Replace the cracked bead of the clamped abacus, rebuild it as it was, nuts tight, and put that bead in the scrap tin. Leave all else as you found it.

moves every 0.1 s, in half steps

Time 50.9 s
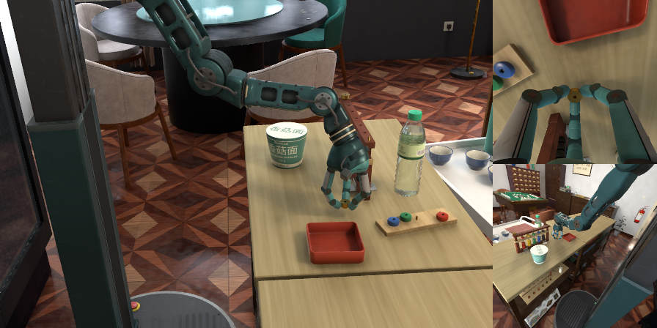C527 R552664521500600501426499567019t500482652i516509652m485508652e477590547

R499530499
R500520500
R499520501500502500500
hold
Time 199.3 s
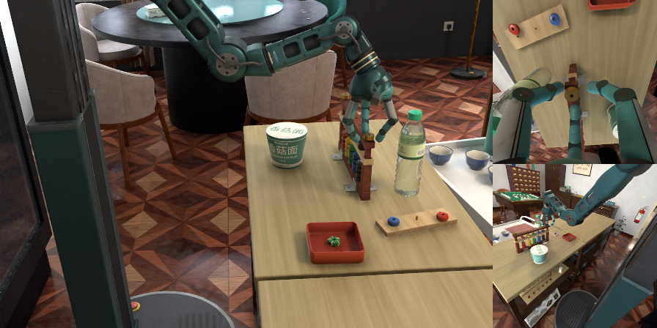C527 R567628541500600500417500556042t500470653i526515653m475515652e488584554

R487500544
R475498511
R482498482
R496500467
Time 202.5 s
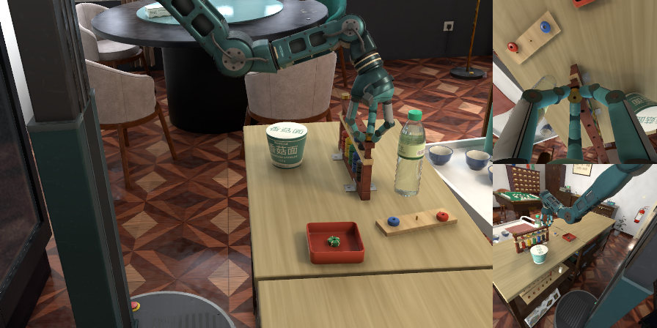C527 R568628539500600500438500579017t500483651i514508651m485508651e491581554

R500498500500574500500
R500498500500574500500
R500496500500572500500
R500496500500556500500
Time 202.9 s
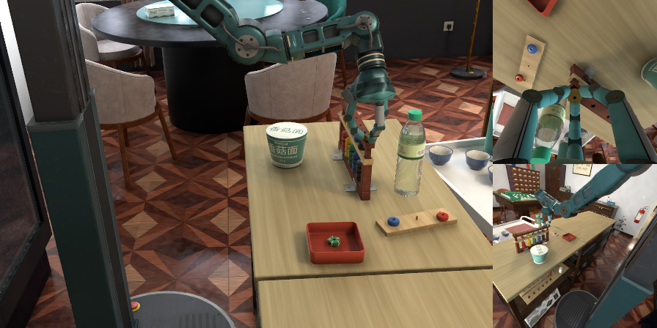C527 R568628539500600500485500599017t500483651i514508651m485509651e499574556

R500498500500538500500
R500498500500528500500
R500498500500526500500
R500498500500524500500
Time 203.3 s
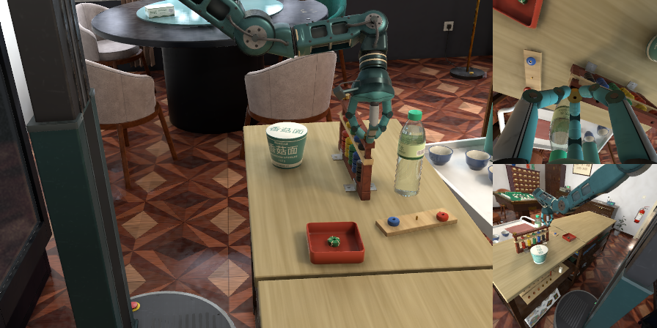C527 R568628539500600500508500600017t500484651i514508651m485509651e503570556

R500498500500528500500
R500498500500544500500
R500498500500558500500
R500498500500544500500
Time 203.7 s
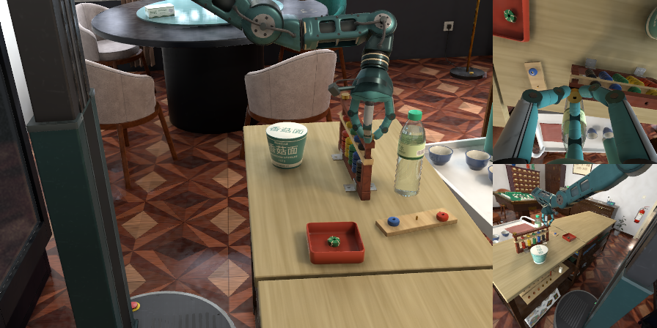C527 R567628539500600500536500593017t500483651i514508651m484509652e508563556

hold
Ri473484480m529483478
hold
Rt500516491i478487486m523486485
Rt500506497i492495496m508495496
Rt500499500i501500500m499500500
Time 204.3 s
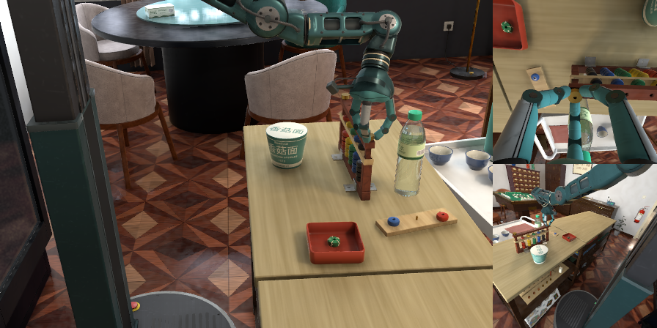C527 R567628539500600500544500590019t500483651i515509652m484509652e510560555

Rt500499500
Rt500499500i501500500m499501500
Rt500499500i501501500m498501500
Rt500497499i503501499m497502499
Rt500497499m497502500
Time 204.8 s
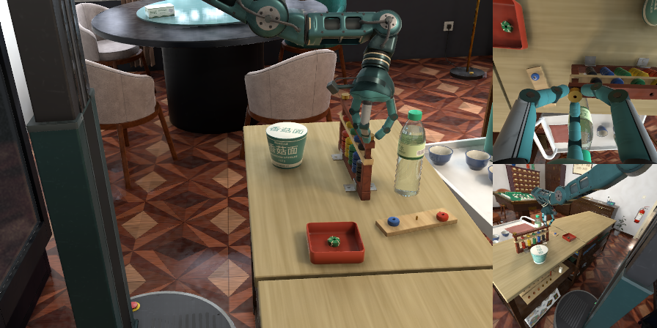C527 R568628539500600500544500590026t500480651i518510651m481511651e510560555

hold
Rt500497501i502501501
Ri502501501
Rt500498501i502501501m499501500
Rt500498501
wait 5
R497498500
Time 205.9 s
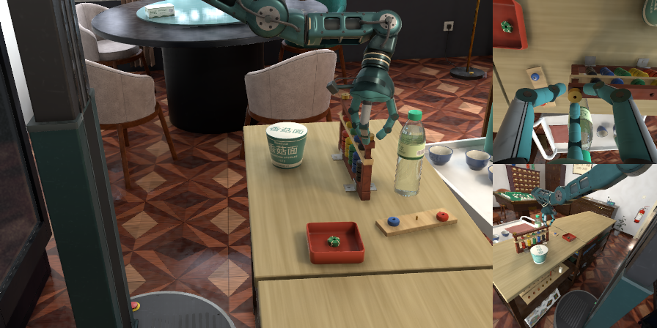C527 R568628539500600500544500590033t500475652i521512652m478512652e510560555

hold
hold
hold
R503500500500460500500t500499500i501501500m499501500
